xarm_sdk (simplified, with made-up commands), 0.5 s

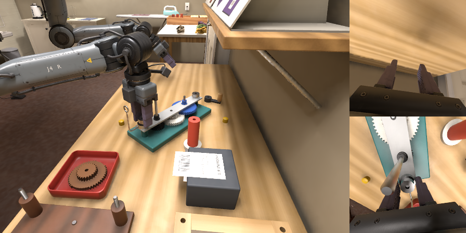R 417 -104 86, 0 0 -100, 79 -61 0, 37. L 451 421 96, 63 13 -77, -21 98 0, 47. Base. Camera 559 -579 409, -8 84 -54, 100 9 0
right.set_servo_cartesian([416.6, -103.8, 85.7, 180.0, -0.1, 52.3])
right.set_gripper_position(335)
left.set_servo_cartesian([451.1, 421.5, 95.5, -179.9, 39.9, -168.0])
left.set_gripper_position(429)
base.move(0.0, 0.0, 0.0)

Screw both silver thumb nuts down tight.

right.set_servo_cartesian([416.5, -103.4, 85.8, 180.0, -0.1, 87.0])
right.set_gripper_position(127)
left.set_servo_cartesian([451.0, 421.4, 95.5, -179.9, 39.9, -168.0])
base.move(0.0, -0.1, 0.0)
